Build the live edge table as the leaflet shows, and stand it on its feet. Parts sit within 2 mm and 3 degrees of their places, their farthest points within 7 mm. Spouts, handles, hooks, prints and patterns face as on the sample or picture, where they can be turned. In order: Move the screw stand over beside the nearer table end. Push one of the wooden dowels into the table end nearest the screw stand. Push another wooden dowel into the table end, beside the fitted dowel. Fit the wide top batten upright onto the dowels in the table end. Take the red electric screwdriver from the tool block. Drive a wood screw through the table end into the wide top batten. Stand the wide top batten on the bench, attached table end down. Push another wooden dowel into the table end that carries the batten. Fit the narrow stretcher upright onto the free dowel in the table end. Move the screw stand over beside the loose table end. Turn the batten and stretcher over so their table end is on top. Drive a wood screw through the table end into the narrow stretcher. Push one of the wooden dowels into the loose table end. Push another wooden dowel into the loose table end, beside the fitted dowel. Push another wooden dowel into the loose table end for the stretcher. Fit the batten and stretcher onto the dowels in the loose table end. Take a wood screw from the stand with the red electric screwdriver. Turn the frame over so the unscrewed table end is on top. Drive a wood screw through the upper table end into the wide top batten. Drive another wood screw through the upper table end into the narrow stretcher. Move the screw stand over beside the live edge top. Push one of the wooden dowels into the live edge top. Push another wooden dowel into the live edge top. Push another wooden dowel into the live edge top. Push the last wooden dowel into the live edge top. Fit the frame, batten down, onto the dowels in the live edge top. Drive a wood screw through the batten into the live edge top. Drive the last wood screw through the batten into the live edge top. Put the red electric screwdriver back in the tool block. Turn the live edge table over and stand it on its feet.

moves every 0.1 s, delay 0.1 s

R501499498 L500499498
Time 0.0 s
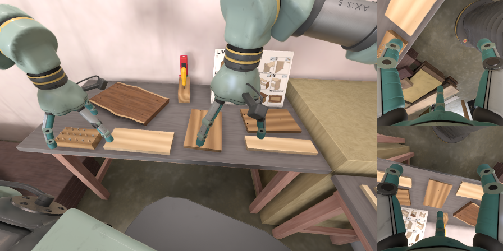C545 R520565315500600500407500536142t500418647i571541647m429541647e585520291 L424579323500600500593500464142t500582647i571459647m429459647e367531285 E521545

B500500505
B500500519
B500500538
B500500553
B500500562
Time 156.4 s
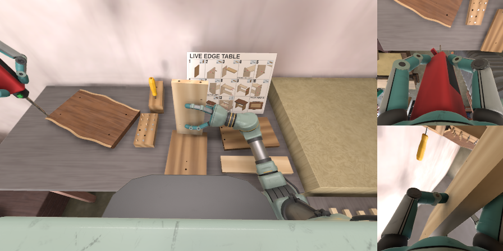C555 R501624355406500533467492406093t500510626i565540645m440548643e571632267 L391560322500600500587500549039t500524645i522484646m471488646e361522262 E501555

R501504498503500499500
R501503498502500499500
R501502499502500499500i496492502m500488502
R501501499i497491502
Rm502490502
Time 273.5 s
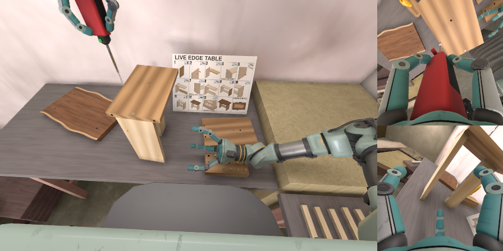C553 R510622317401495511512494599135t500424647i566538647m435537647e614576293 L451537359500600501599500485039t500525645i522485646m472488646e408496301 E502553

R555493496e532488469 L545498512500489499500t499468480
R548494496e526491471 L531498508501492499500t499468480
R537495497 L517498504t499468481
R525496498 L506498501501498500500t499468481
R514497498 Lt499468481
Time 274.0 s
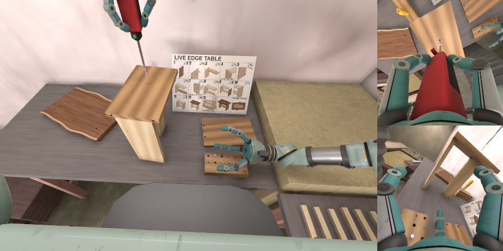C553 R528621316401495511511494599135t500424647i566538647m435537647e625572281 L463538362500600501600500494039t500525645i522485646m472488646e420496307 E502553

R506498499 Lt499468481
Lt499468481
Lt499468480
L499498498t499468480
Lt499468481
Lt499468481
Lt499468481
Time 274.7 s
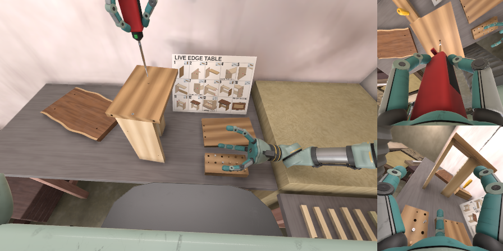C553 R531620316401495511511494599135t500424647i566538647m435537647e626571280 L463538363500600501600500495039t500525645i522485646m472488646e421496307 E502553

R498498499 L496499498t499468481
R497498499 L495499498t499468481
Lt499468480
R498499499 Lt499468480
Lt499468481
Lt499468481
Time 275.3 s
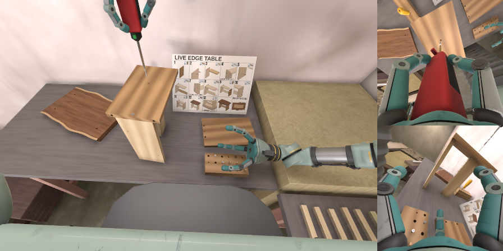C553 R530621316401495511511494599135t500424647i566538647m435537647e626571280 L462538363500600501600500495039t500525645i522485646m472488646e420496306 E502553

Lt499468481
L499499498t499468481
L499502498t499468481
L499506498500500499500t499468481
L499510497t499468481
L499512497t499468480
L499511497t499468480
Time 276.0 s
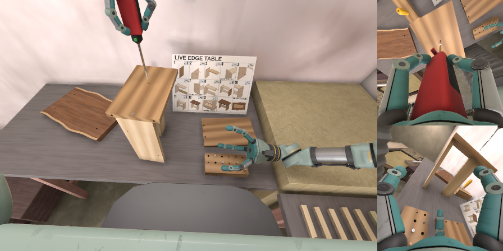C553 R530621316401495511511494599135t500424647i566538647m435537647e626571280 L462541362501600501600499495039t500525645i522485646m472488646e418498307 E502553

L499508498t499468481
L499505498t499468481
L499503498t499468481
Lt499468481
Lt499468481
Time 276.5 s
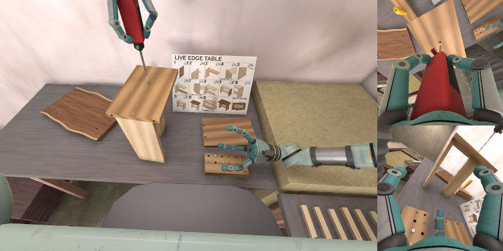C553 R530621316401495511511494599135t500424647i566538647m435537647e626571280 L462545362501600501600499495039t500525645i522485646m472488646e416500308 E502553

Lt499468481
Lt499468481
Lt499468481
L499499498t499468481
L499500498t499468481
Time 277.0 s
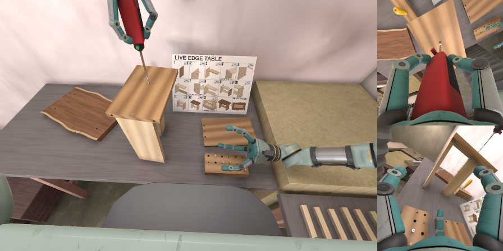C553 R530621316401495511511494599135t500424647i566538647m435537647e626571280 L462545362501600501600499495039t500525645i522485646m472488646e416500308 E502553

L499503498t499468480
L499505498t499468480
L499507498t499468481
L499507498t499468481
L498506498t499468481
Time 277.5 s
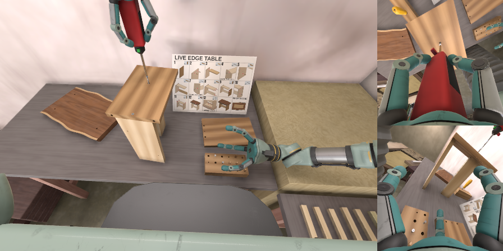C553 R530621316401495511511494599135t500424647i566538647m435537647e626571280 L462548362501600501600499495039t500525645i522485646m472488646e415502309 E502553

L498505498t499468481
L499504498t499468480
L499505498t499468480
L499506499t499468481
Lt499468481
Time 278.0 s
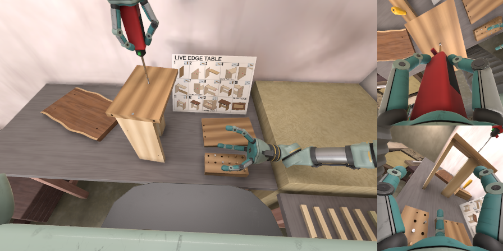C553 R530621317401495511511494599135t500424647i566538647m435537647e626571281 L462549363501600502600499495039t500525645i522484646m472488645e414503309 E502553

L498506499t499468481
L498507499t499468481
Lt499468481
L499507499t499468481
L499507499t499468481
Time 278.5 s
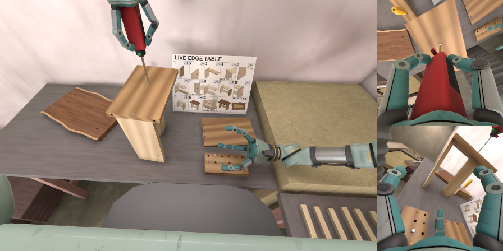C553 R530621317401495511511494599135t500424647i566538647m435537647e626571281 L462550363501600502600499495039t500524645i522484646m471488645e414503310 E502553

L499508499t499468481
Lt499468481
Lt499468481
L499508499t499468481
Lt499468481
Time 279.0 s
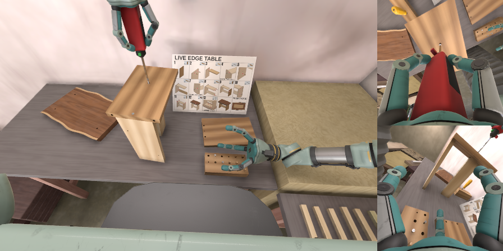C553 R530621317401495511511494599135t500424647i566538647m435537647e626571281 L462550363501600502600499495039t500524645i522484646m471488645e414503310 E502553

Lt499468481
Lt499468481
Lt499468481
Lt499468481
Lt499468481
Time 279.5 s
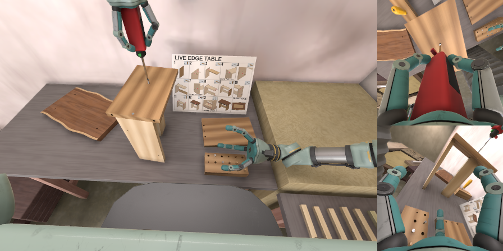C553 R530621317401495511511494599135t500424647i566538647m435537647e626571281 L462550363501600502600499495039t500524645i522484646m471488645e414503310 E502553

Lt499468481
Lt499468481
Lt499468481
Lt499468481
L498506498t499468481i462523470
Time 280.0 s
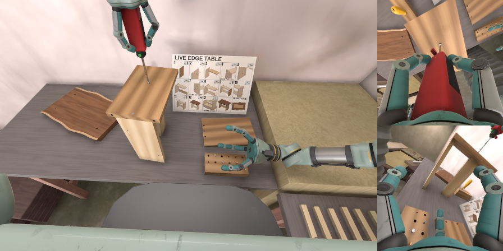C553 R530621317401495511511494599135t500424647i566538647m435537647e626571281 L462551363501600502600499496039t500524645i522484646m471488645e414503310 E502553

L498508498t499468481
L499509499t499468481
L499512499t499468481m546524466
L499514499t499468481
L499516499i460526467m544521469
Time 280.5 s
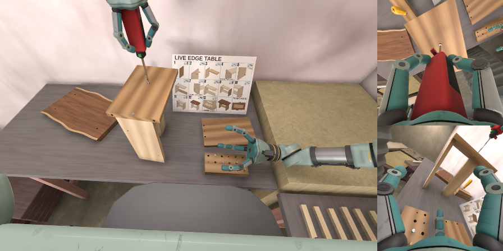C553 R530620317401495511511494599135t500424647i566538647m435537647e626572281 L462551363501600503600499496039t500524645i522484646m471488645e414504310 E502553

hold
L498516500
L498516500
L498516500
hold
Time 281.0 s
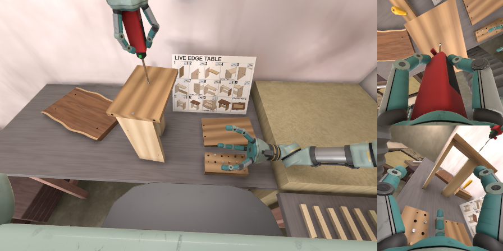C552 R530621317401495511511494599135t500424647i566538647m435537647e625572282 L462551363501600503600499496039t500524645i522484645m471488645e414504311 E502553

L498516500
hold
L498516500
hold
L499516499
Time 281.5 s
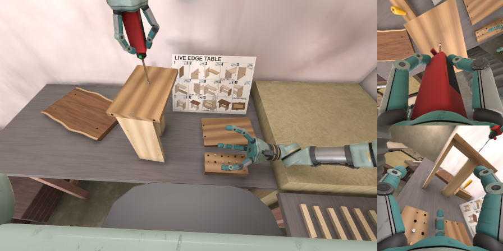C552 R530621317401495511511494599135t500424647i566538647m435537647e625572282 L462552363501600503600499496039t500524645i522484645m471488645e414504311 E502553

hold
L499516499
L498516500
L498516500
hold
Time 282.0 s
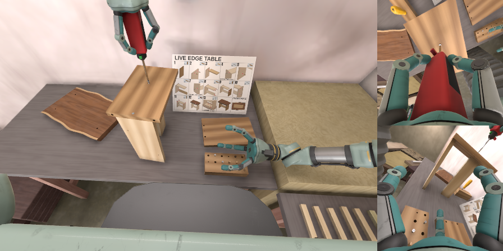C552 R530620317401495511511494599135t500424647i566538647m435537647e625572282 L462552363501600503600499496039t500524645i522484645m471488645e413505311 E502553

hold
L498516499
hold
L498516499
hold
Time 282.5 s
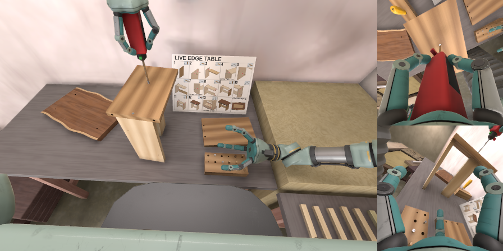C553 R530621317401495511511494599135t500424647i566538647m435537647e625572282 L462553363501600503600499496039t500524645i522484645m471488645e413505311 E502553

L499516500
hold
L499516500
hold
L498516500
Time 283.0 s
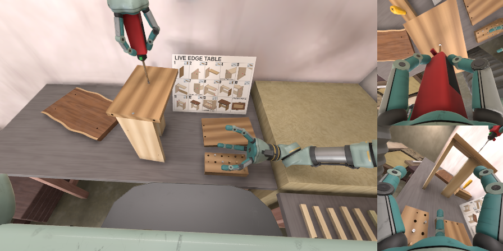C552 R530620317401495511511494599135t500424647i566538647m435537647e626572282 L462553363501600503600499496039t500524645i522484645m471488645e413505311 E502553

hold
L498516499
hold
L498516499
L498516500
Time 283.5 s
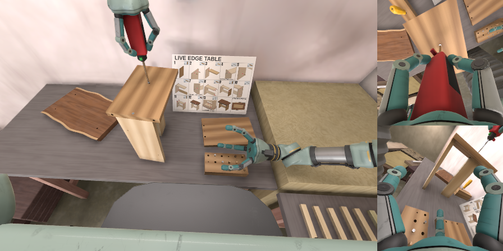C552 R530621317401495511511494599135t500424647i566538647m435537647e625572282 L462554363501600503600499497039t500524645i522484645m471488645e413505311 E502553

L498516500
hold
L498516500
hold
L498516499
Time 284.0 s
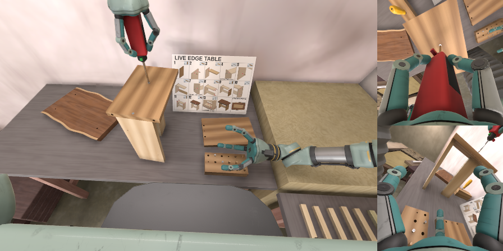C552 R530620317401495511511494599135t500424647i566538647m435537647e625572282 L462554363501600503600499497039t500524645i522484645m471488645e413506311 E502553

L498516499
hold
L498516500
L498516500
hold
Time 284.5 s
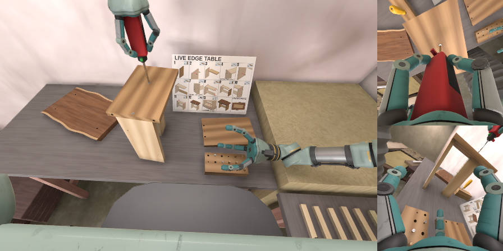C552 R530620317401495511511494599135t500424647i566538647m435537647e625572282 L462554363501600503600499497039t500524645i522484645m471488645e413506311 E502553

L498516499
hold
hold
L498514499
L498511499
L498506499
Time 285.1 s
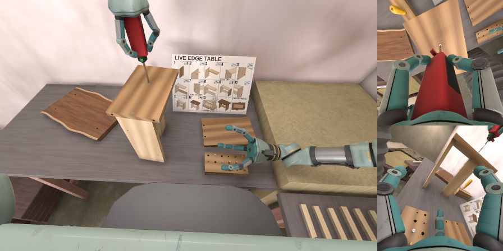C553 R530621317401495511511494599135t500424647i566538647m435537647e625572282 L462554363501600503600499497039t500524645i521483645m470489645e413506311 E502553

L499501499
L499496498
L499492497
R499498498 L499490497
L499489497
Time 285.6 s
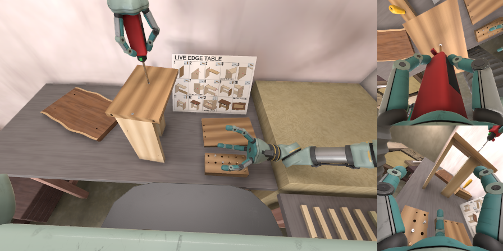C553 R530620316401495511511494599135t500424647i566538647m435537647e626571280 L462553362501600501600499495039t500525645i521484646m471489646e414504309 E502553

L499492497
hold
hold
hold
hold
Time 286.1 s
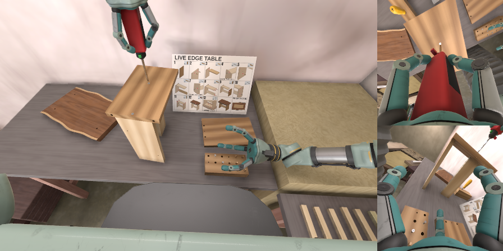C553 R530620317401495511511494599135t500424647i566538647m435537647e626571280 L462551362501600501600499495039t500525645i521484646m471489646e414503309 E502553

hold
R498499499503498500500t500508500i493496500m506496500 L499495498
R497498500507495499500t500511500i490494500m510495500 L499492497i460525467m544522469
R496498501514490499500t500510500i490494500m509495500 L496487496
R495498502520486499500t500507500i490494500m509495500 L492485494
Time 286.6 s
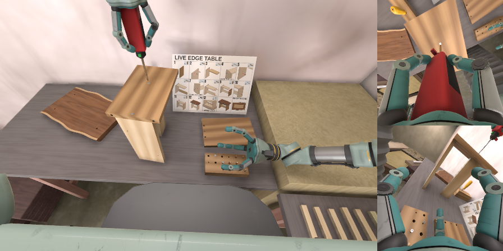C553 R530620317400495507507488599118t500433647i558533647m442534647e624571283 L462550362501600501600499495039t500525645i521484646m471489646e414502309 E502553

R494499501525481499500t500505500i490494500m509495500 L482485490
R493498500529478499500t500505500i490494500m509495500 L473486484
R494498497531477499500t500506500i490494500m509495500 L461490478
R496497493532476500500t500508500i490494500m510494500 L453493473
R500498489532476500500t500508500i490494500m510494500 L448496470499500500500
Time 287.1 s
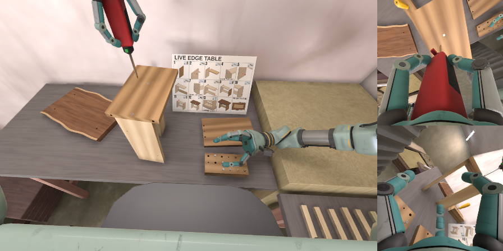C553 R528620316403500474478448583092t500442647i544525647m454526647e616570293 L451545356501600501600499495039t500525645i521484646m471489646e402500301 E502553

R503497487532476500500t500509500i490494500m510494500 L447497468
R507497485531476501500t500508500i489494500m510494500 L447498468
R509497485531475501500t500510500i489494500m511494500e489481515 L448499469i460524467
R512498486531475501500t500512500i489494500m511493500e491478513 L449500470
R514497488531475500500t500512500i489494500m511493500 L451503471499500501500
